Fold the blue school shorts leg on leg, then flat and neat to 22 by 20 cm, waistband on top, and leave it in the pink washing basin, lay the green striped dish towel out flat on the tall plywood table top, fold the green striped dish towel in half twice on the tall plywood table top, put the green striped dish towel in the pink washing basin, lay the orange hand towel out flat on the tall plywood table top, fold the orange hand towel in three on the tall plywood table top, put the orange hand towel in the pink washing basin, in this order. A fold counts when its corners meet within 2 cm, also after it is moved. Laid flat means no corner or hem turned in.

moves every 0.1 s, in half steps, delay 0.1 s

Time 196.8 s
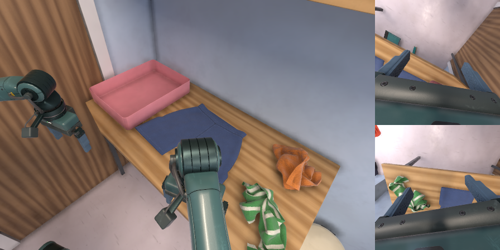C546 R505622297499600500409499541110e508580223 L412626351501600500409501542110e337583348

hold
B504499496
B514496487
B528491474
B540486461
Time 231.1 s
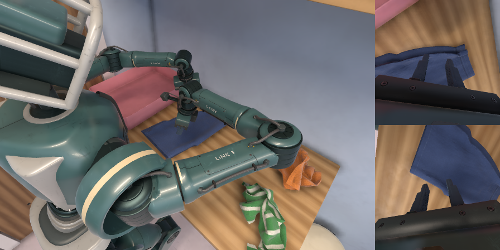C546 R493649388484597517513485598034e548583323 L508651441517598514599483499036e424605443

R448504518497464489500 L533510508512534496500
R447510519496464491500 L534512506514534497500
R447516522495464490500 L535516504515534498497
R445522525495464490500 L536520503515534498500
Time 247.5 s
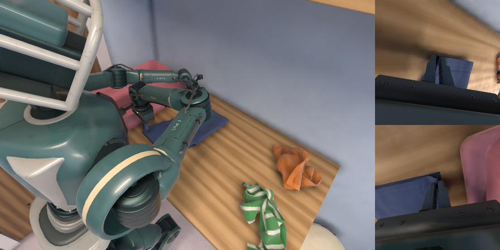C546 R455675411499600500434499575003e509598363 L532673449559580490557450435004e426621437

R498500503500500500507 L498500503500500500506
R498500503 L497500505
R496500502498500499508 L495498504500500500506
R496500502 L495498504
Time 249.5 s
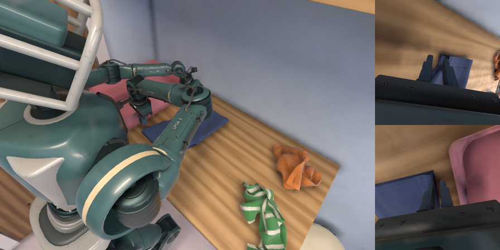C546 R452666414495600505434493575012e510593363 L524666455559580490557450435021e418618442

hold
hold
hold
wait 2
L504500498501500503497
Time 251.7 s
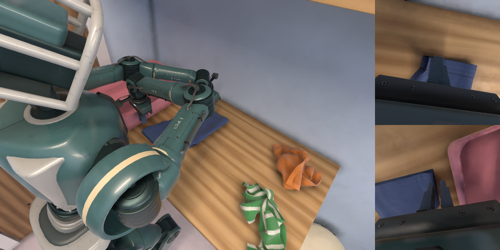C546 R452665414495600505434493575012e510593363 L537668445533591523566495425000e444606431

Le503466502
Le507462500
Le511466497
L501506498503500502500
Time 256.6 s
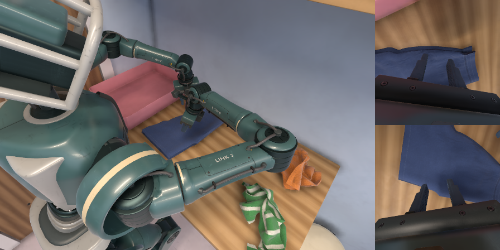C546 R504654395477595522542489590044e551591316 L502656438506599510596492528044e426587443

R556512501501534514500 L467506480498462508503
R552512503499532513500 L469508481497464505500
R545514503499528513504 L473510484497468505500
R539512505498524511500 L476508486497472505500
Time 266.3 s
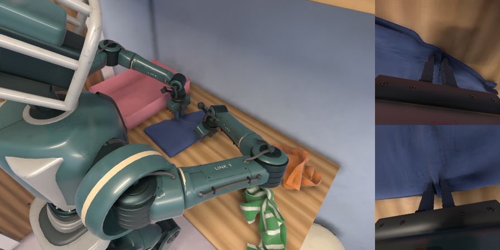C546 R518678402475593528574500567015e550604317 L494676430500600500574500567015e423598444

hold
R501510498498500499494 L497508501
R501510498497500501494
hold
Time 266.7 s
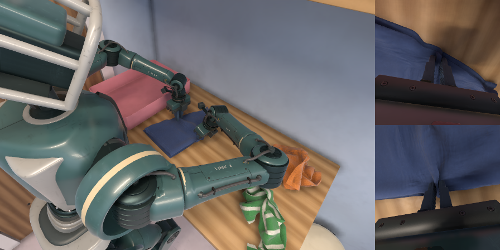C546 R518678402475593529574499567008e550604317 L493676430500600499574500567012e423597444

hold
hold
hold
hold
L498510499
hold
hold
hold
R499508497
hold
R499510497 L497508501
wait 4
L500510500
hold
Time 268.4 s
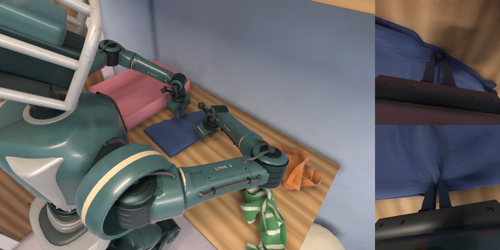C546 R518678402475593529574499567008e550604317 L494676430500600500574500567012e423597444

L497508501502500501490
hold
L497510501500500500500
L498510499500500500496
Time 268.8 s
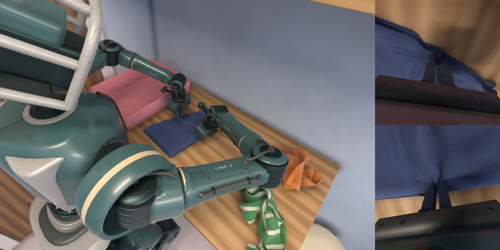C546 R518678402475593529574499567008e550604317 L494676430500600500574500567010e423597444

L498508499499500502495
L498510499499500502495
hold
L497508501
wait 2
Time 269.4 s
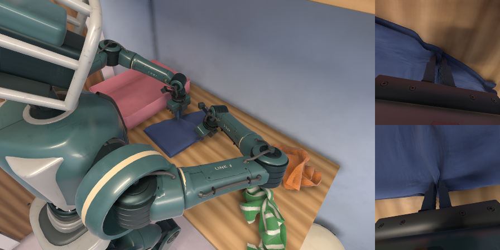C546 R518678402475593529574499567008e550604317 L494676430500600500574500567010e423597444

L498510499
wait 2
R499504497 L497504501
R499496497 L497498501
R499486497 L497490501
R501476498 L498480499
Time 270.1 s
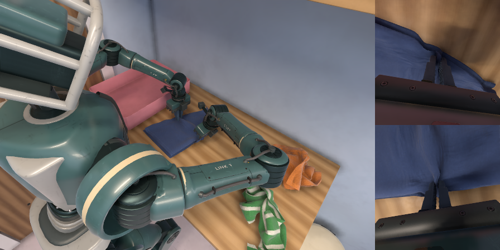C546 R518676401475593528574500567006e550603317 L493675430500600500574500567010e423597445

R501468498 L500472500
R503464499 L501466503
R501464498 L501466503
R500464500 L499466502
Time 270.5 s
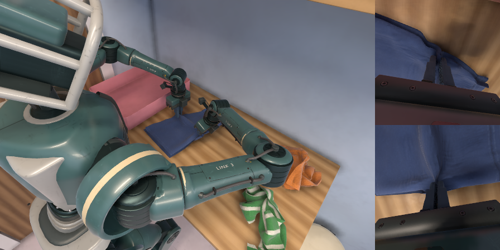C546 R518669401475593528574500567004e551600316 L493668430500600500574500567010e422594445

R500464500 L499466502
R500464500 L499466502
R500464500 L499464502
R501464498 L499464502
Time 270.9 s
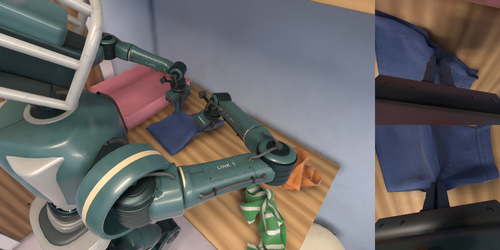C546 R518662402475593528574500567004e551596315 L493661431500600500574500567010e421590445

R501464498 L499464502
R500464500 L499464502
R500468500 L499468502
R503470499 L499470502
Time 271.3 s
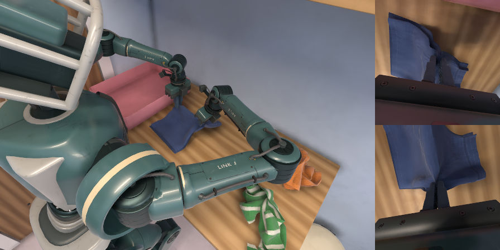C546 R518654402475593528574500567004e551593314 L493654431500600500574500567010e420587446

R503476499 L500476500
R501484498 L498484499
L499492502
hold
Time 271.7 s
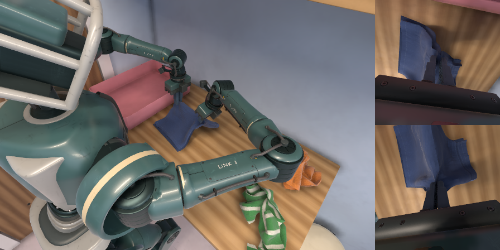C546 R518650402475593528574500567004e551591314 L493650431500600500574500567010e420585446

R500500500
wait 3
L501500498
R500502500
hold
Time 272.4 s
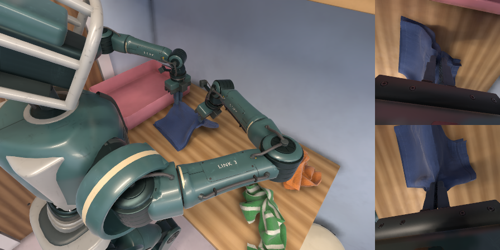C546 R518650402475593528574500567004e551591314 L493650431500600500574500567010e420585446

L501502498
R499500502
L501500498
hold
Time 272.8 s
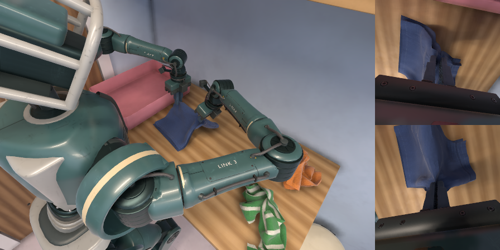C546 R518650402475593528574500567004e551591315 L493650430500600500574500567009e420585445

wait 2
R497494501501500498500 L500494500501500498500
R497488501502500497500 L500488500
R500480500502500497500 L500480500502500497500
R501476498502500497500 L501476498503500495500
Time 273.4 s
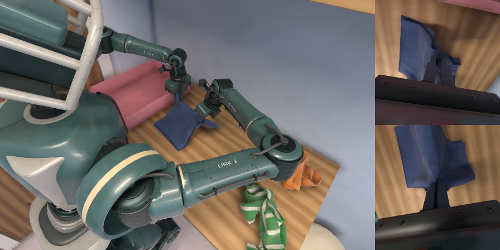C546 R517649402476593529574498567004e551590315 L493648430501600500574499567009e419584446

R500468500505500496500 L500468500505500496500
R500462500506500494500e501472491 L500462500505500496500
R500458500506500494500 L500458500506500494500
R498458499504500493500 L500460500506500494500
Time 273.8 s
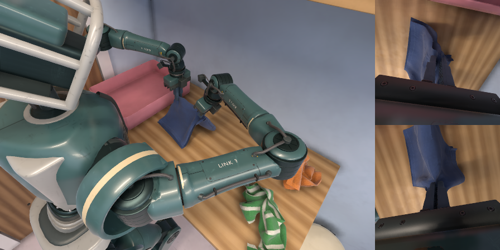C546 R518642402479593532574493567004e551585313 L493641430504600504574494567009e417580446

R498458499504500493500 L502458501506500494500e489472498
R500460500506500494500 L500460500504500493500
R500460500507500492500 L500460500505500491500
R500460500508500491500 L500458500508500491500
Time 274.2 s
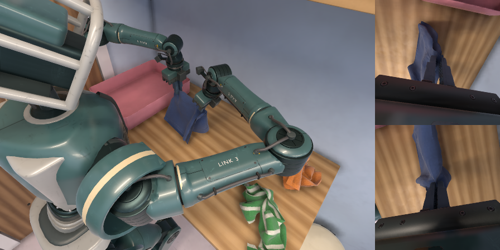C546 R517633402484592535574488566004e551581312 L493633430509599508574488567009e415575446

R500458500509500489500 L500458500511500490500
R502460501512500488500 L502458501512500488500
R502458501513500487500 L502458504510500487500
R502458501513500487500 L502458504511500486500
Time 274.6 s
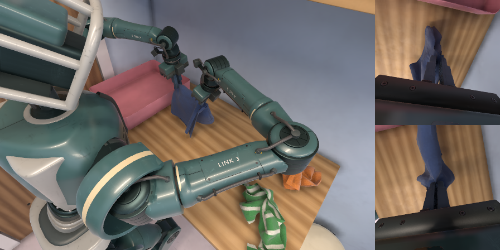C546 R518624402491590542572477565004e551576310 L494624430517597515572477565009e412571445

R502458504511500486500 L502460504513500487500
R502460504510500487500 L505460503513500487500
R504460505512500488500 L504460505511500486500
R505462503513500487500 L504460505510500487500
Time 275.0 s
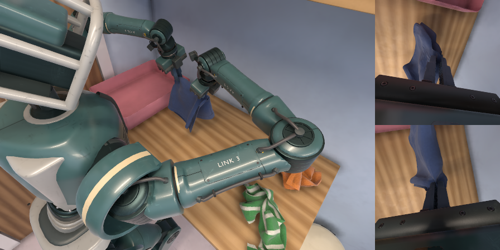C546 R518616403500587549569465563004e550572308 L494615431527594523569465563009e408568445

R503466502510500487500 L502464504511500490500
R503472502508500491500 L503472502510500492500
R502478504507500492500 L503478502507500492500
R502486501 L502486501503500495500
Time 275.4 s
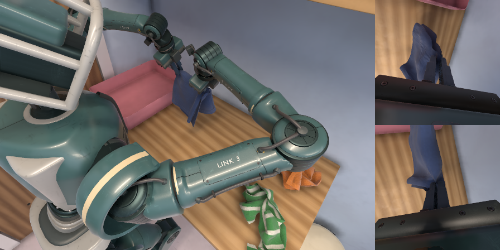C546 R519609404507583555566455560004e550569307 L495608432534589530566455560009e407566444

R500492500502500497500 L500492500502500497500
hold
hold
hold
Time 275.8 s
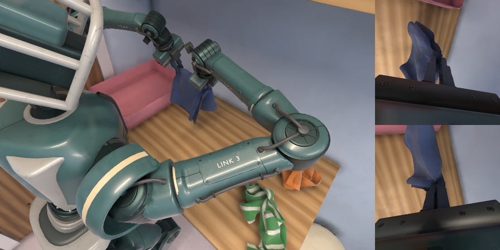C546 R519607404508582557565453559004e550569307 L495607432536588531565453559009e406565444

hold
hold
hold
hold
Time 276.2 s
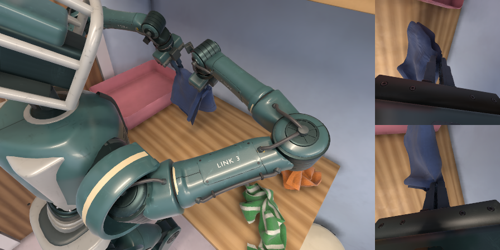C546 R519607404508582556565453559004e550569307 L495607432536588531565453559009e406565444

hold
hold
hold
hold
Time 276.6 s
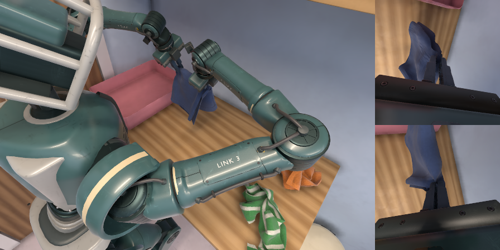C546 R519607404508582556565453559004e550569307 L495607432536588531565453559009e406565444

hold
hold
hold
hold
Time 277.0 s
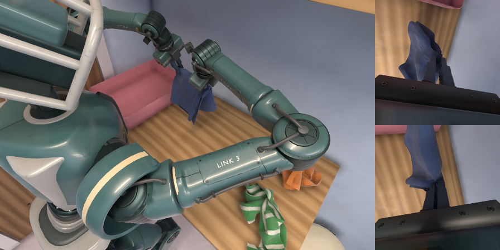C546 R519607404508582556565453559004e550569307 L495607432536588531565453559009e406565444

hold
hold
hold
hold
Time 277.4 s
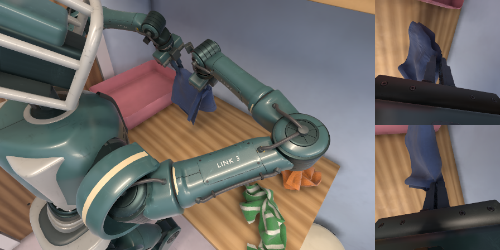C546 R519607404508582556565453559004e550569307 L495607432536588531565453559009e406565444

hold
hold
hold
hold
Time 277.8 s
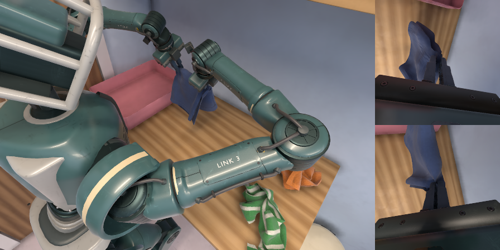C546 R519607404508582556565453559004e550569307 L495607432536588531565453559009e406565444

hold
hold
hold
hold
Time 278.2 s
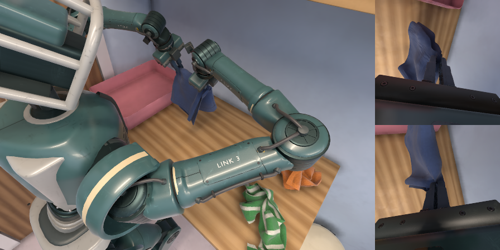C546 R519607404508582556565453559004e550569307 L495607432536588531565453559009e406565444

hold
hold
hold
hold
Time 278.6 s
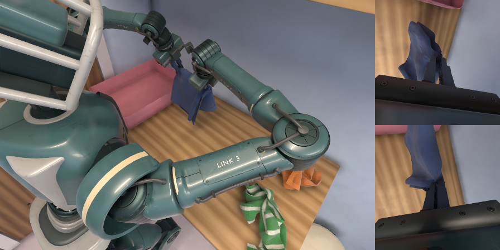C546 R519607404508582556565453559004e550569307 L495607432536588531565453559009e406565444

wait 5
R504500505 L505500508
R507500511500504500500 L511500513501502498500
R512500519501506498500 L519500523501506498500e503500499
R516500524502508497500 L525500529501508498500
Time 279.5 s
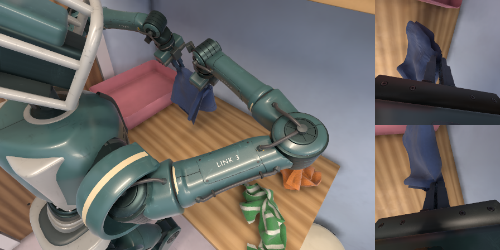C546 R520607406510582556566452558004e549569309 L497607435537588530566453558009e407566444

R520500526502510497500e494494517 L531500535502510497500
R520500528502510497500e493492519 L533500538502510497500
R523498532504510498500e492494521 L532500540502510497500
R523498532504512498500 L533500538503510495500
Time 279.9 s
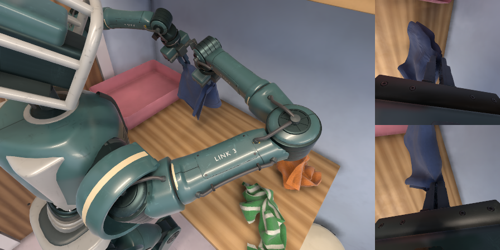C546 R525608412516581557569450552004e548568313 L504607442540587528569451553009e409568445

R522498529502512497500 L533500538503512495500
R522498529502510497500 L533500538502512497500
R522500529502510497500 L533500538502510497500
R523500532502512497500 L533500538502510497500
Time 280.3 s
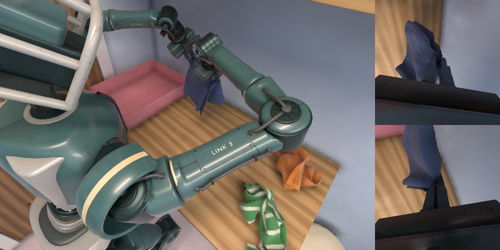C546 R530607419522580556572448546004e546568318 L511607450545586526572448546009e412570445

R521500531502512497500 L533498538503510495500
R521500531504510498500 L533498538502510497500
R520500528504510498500 L531500537504510498500
R518500525502510497500 L527500533504508498500
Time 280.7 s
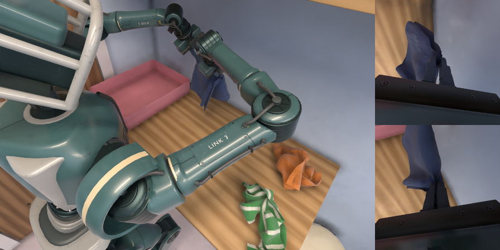C546 R534608425528578556574446539004e544568324 L518607459549584524574446539009e417573444

R513500517501508498500 L521500524502506497500
R511498513 L513498517501504498500
R506498506501502498500 L507498509
hold
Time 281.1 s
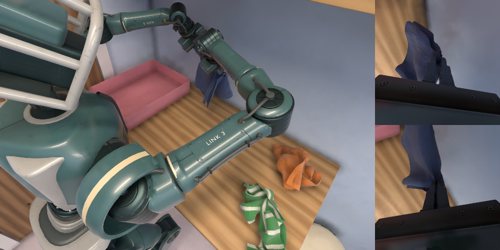C546 R537608428531578555575445536004e542568326 L522607462550583523575445536009e420574444

hold
hold
hold
hold
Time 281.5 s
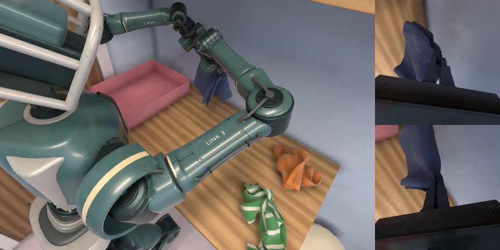C546 R537608428531577555575444536004e542568326 L521607462550583523575445537009e420574444

hold
R501500498
hold
hold
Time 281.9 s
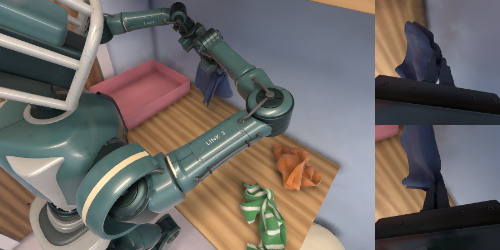C546 R537608428531577555575444536004e542568326 L521607462550583523575445537009e420574444

hold
hold
hold
hold
